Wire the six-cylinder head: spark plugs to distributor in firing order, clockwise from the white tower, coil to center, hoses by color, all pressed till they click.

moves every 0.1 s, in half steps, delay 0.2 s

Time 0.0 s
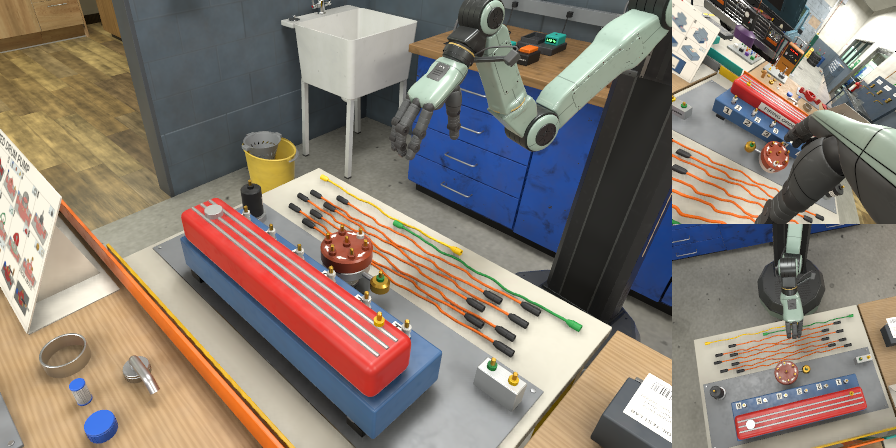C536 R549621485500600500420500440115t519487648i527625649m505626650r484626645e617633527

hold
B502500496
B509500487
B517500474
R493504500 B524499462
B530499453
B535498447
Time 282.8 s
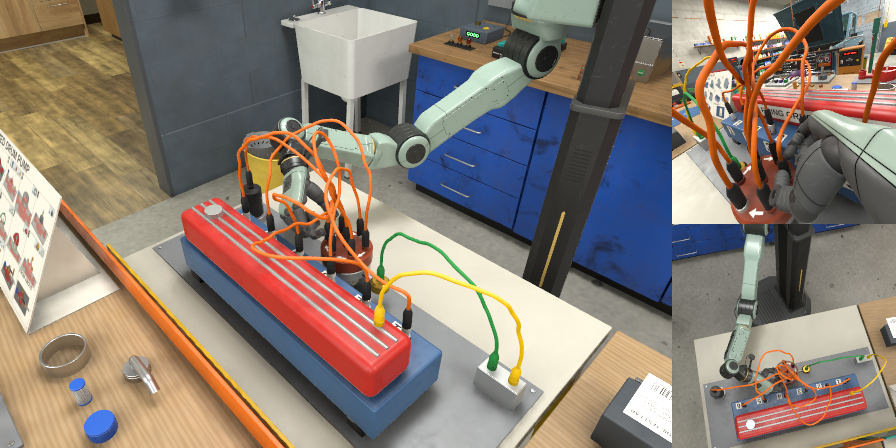C536 R495671471564569465452500412010t522536629i523577631m508552589r486548579e547658550

hold
Rt500501500i500498500
Rt500505500i501495500
hold
Rt500499500i501495500
Ri500495500
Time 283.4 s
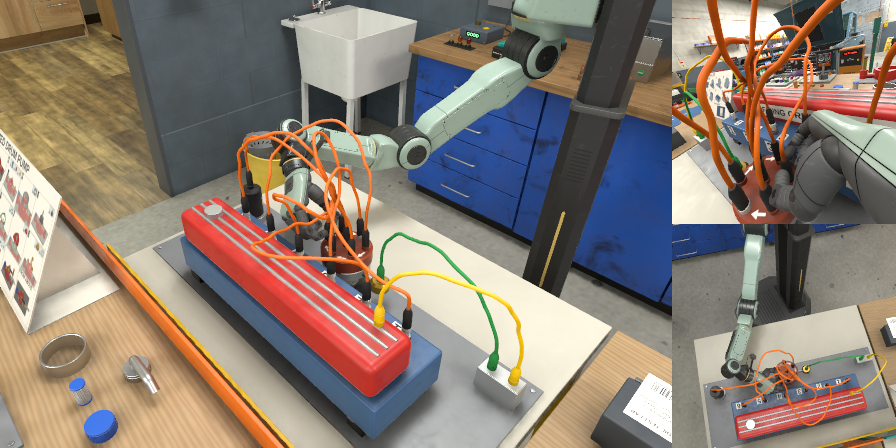C536 R495671471564569465452500412005t522538629i524573631m508552589r486548579e547659550

Ri500495500
Rt500504498i500496498
Rt502517492i503486491m500500497r500501498
Rt503528485i505477483m500500496r500500496
Rt504530482i506474480
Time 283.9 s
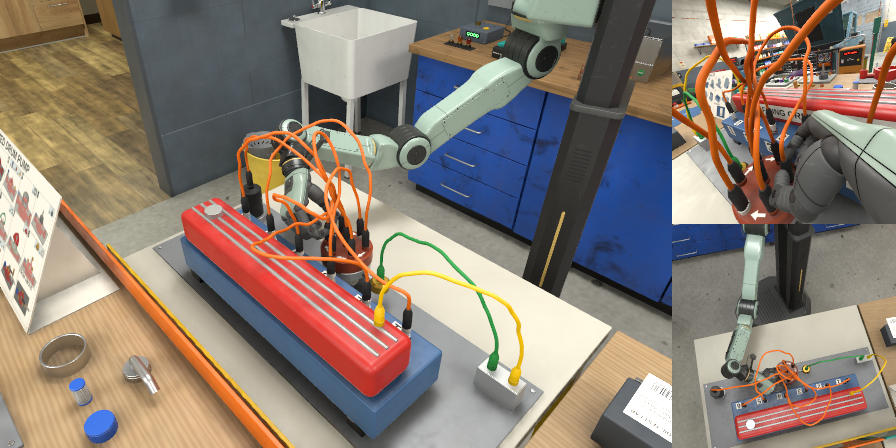C536 R495671471564569465452500412003t523539628i524569630m508552588r486549578e547658550

Rt504530482i506472479m500500496r500500496
Rm500500496r500500497
Ri506471479r500500497
Rm500500496r500501497
hold
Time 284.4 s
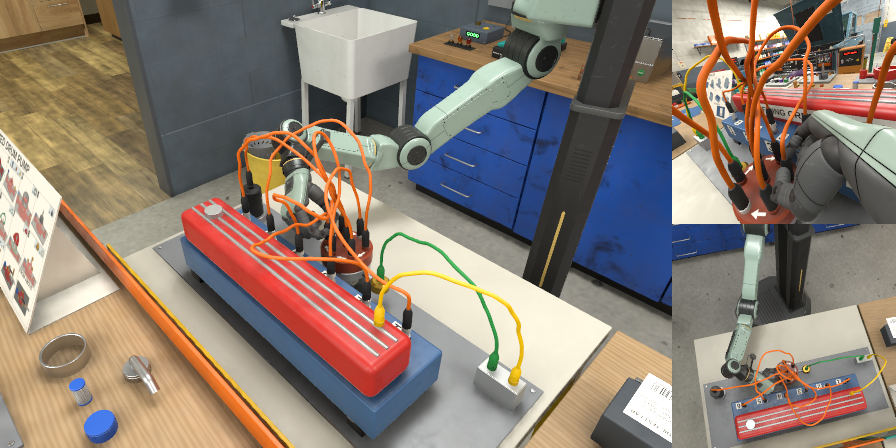C536 R495671471564569465452500412001t523540628i525569631m508552582r486548573e547659550

R500500500500498500500m500500496r500501497
R504510498493496500500
R507522495486494501500m500501497r500501497
R507528495487510499500
R506532494492526498500
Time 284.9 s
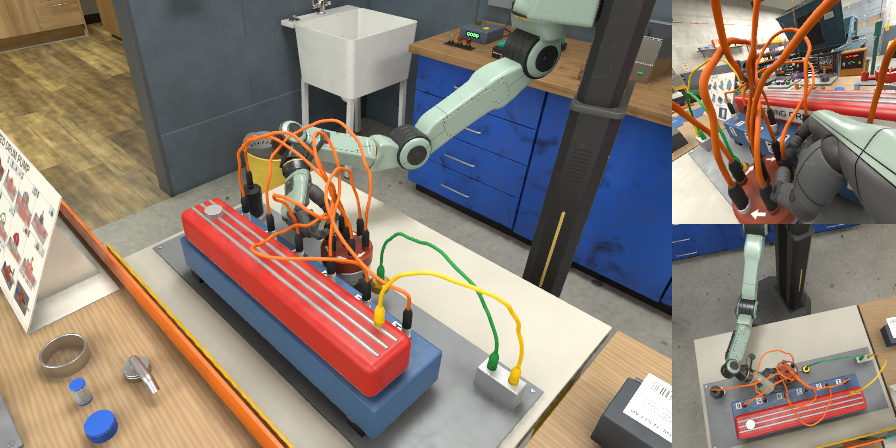C536 R495672471563567461453493412001t524541627i525569630m508553577r486550569e547659551

R504530493498510496500i506472480m500501499r500502499
R505532491499486497500
R505532491501476498500
R504530493501474498500
R504530493501480498500
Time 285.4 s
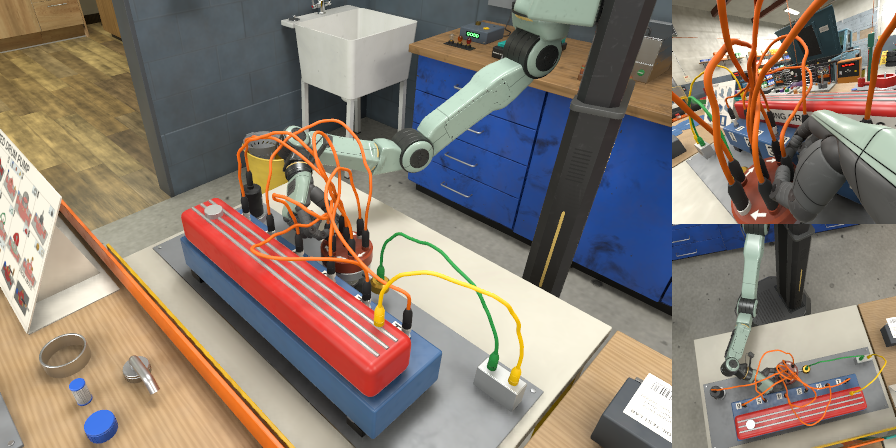C536 R496673471565565460455491411001t525541626i525569629m508554576r486552567e547660551

R503528495501500498500
R503528495502520497500
R503528495502528497500
R503528495500530496500
R504530493500522496500
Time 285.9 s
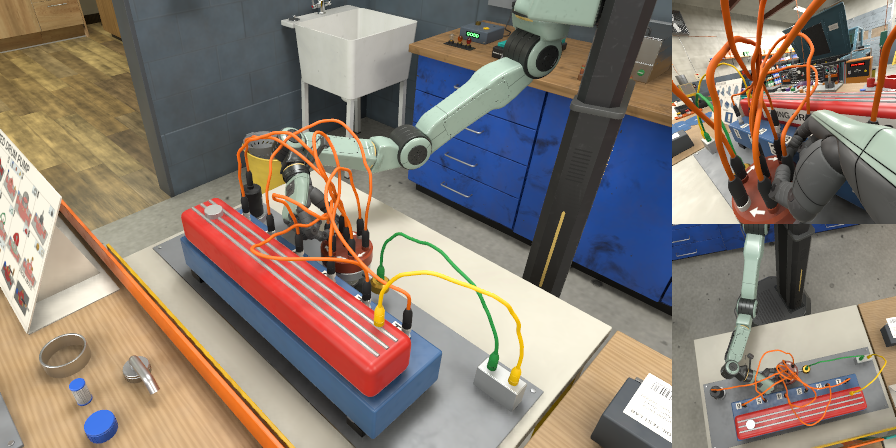C536 R495673471561565456449490414001t525542626i525569630m508554576r486552567e549663552

R505532491502500497500
R503534490502484497500
R503532490502478497500
R504530493504476498500
R501524494505492499500
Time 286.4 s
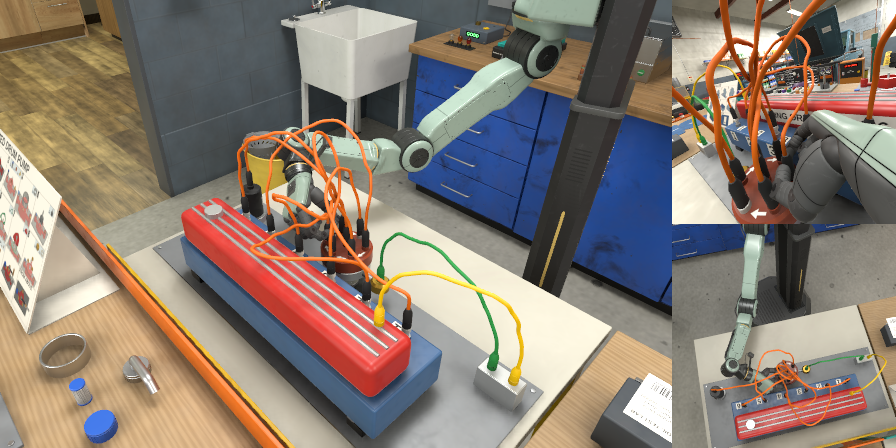C536 R496673471565565461456490411000t526542625i525569629m508554576r486552567e547659551

R499514497509512501500t501527486i506472482
R498508499511522502500
R496500500511516502500
R496494500509506501500
R494494499
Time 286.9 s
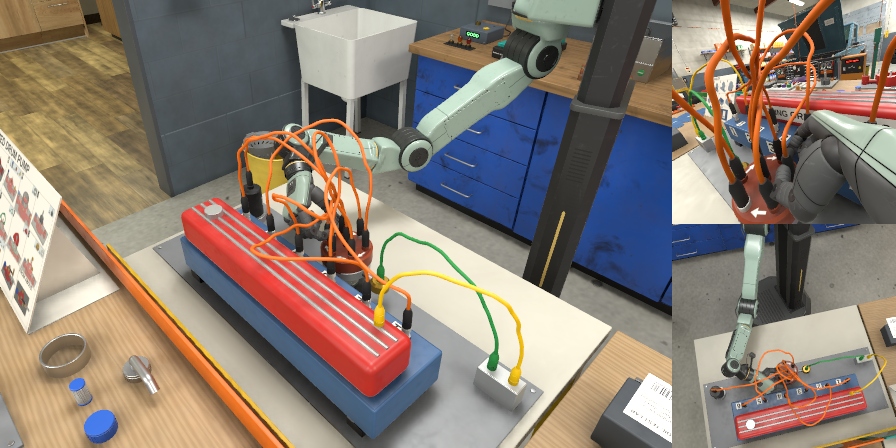C536 R496672471561569462451496413001t523542626i525568630m508554576r486552567e549662551

R496494500503500499500
Rt504529483i506473479
R496496500
Rt503521489i505479486
Rt501506498i501493497
Rt500499500i500499500
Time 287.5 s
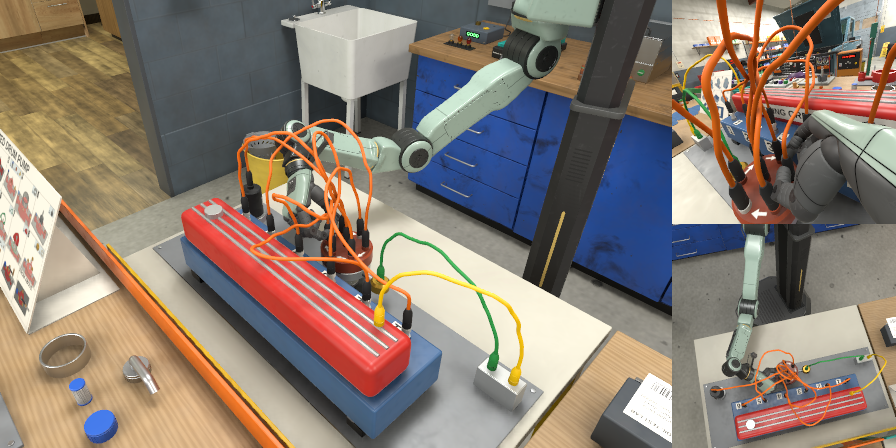C536 R495672471562570463451498413001t523541627i525568631m508554576r486552567e548661551

Ri500500499
Rt500500499i500500499
Rt500500499i500500499
Rt500498499i500502499
Rt500494500i500508499m500499505r500498504
Rt499494500i499509498m500499507r500499506
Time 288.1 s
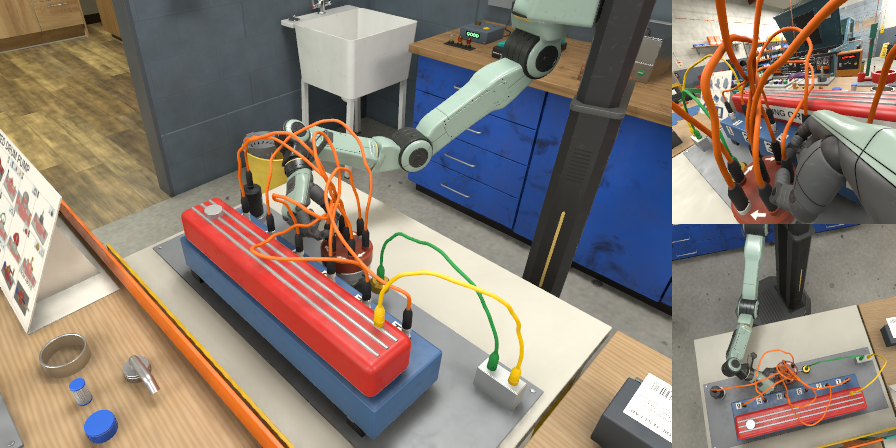C536 R495672471562570463451498413007t523537627i524571631m508554576r486552567e548661550

Rt499496501i499505499m500500507r500499506
R499500502t499500501i499501500m500500507r500499507
R493498508t500503501i500499501m500500506
R485494514501500498500m500499506r500498505
R477490524502498497500t500503500i500499500
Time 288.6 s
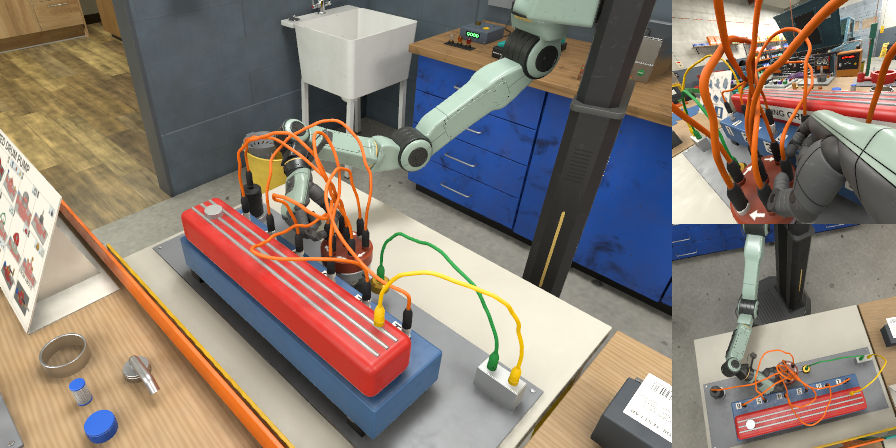C536 R494671472562570463451498413013t522534629i523578631m508553587r486550577e547660551

R475488532502500497500
R488490546499510497500t500501500
R504490558499518497500
R516492565500520500500
R522492566500522500500
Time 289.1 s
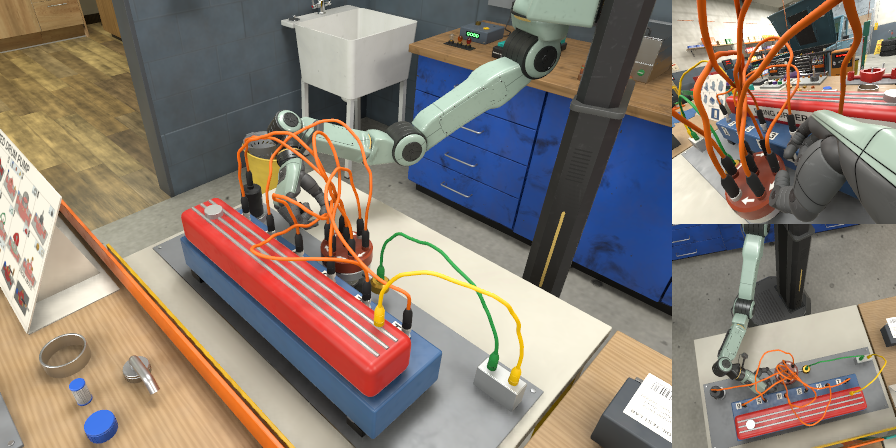C536 R491668484560568459443500418010t522536629i523577631m508552589r486548579e546662557

R525494565501524498500
R524494567501524498500t500497500i500502500
R523488576500530500500t500494500i499505500
R524484583498534499500t500491501i499509500
R523480589499536497500t500490502i499509500
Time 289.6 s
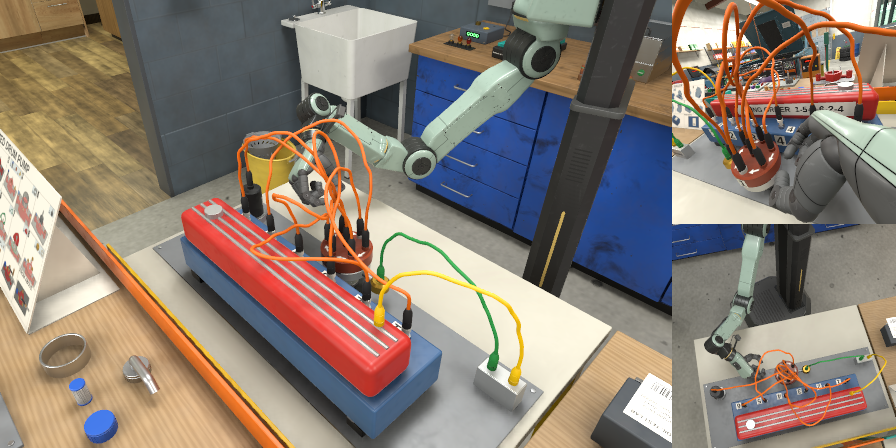C536 R496666501548569446426499433013t522533629i523579631m508552589r486548579e558679568

R520476597501542498500t500494500
R519472599500546500500t500497499
R516476581498538499500
R510482554499526497500
R504492525501512498500
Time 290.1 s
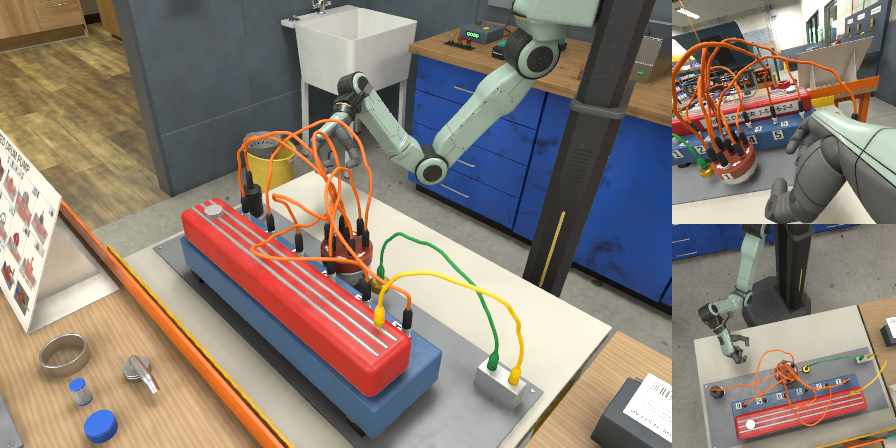C536 R500660525524568431406499467027t522525629i522588631m508552589r486548579e570690580

hold
hold
R500500500
hold
hold
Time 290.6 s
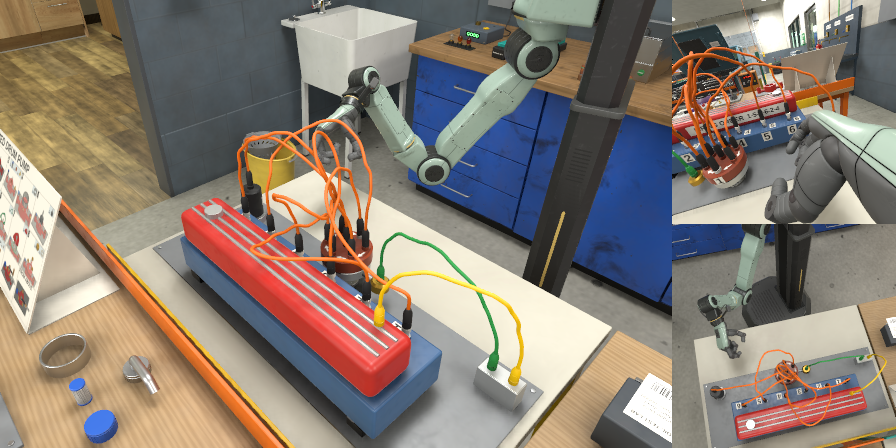C536 R501659528521568430404500472027t522525629i522588631m508552589r486548579e571690581

hold
hold
hold
hold
hold
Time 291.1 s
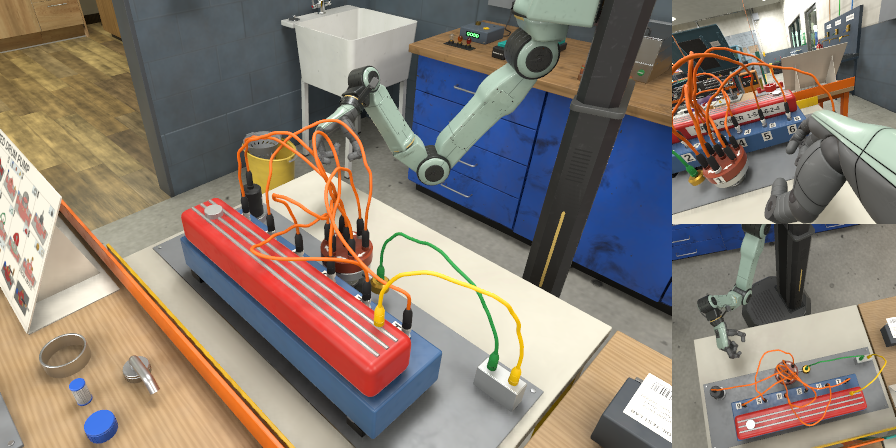C536 R501659528521568430404500472027t522525629i522588631m508552589r486548579e571690581

hold
hold
hold
hold
hold
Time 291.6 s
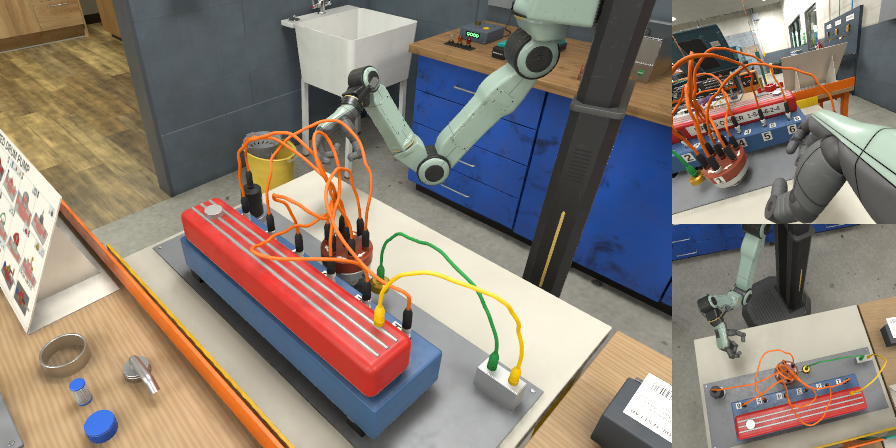C536 R501659528521568430404500472027t522525629i522588631m508552589r486548579e571690581

done
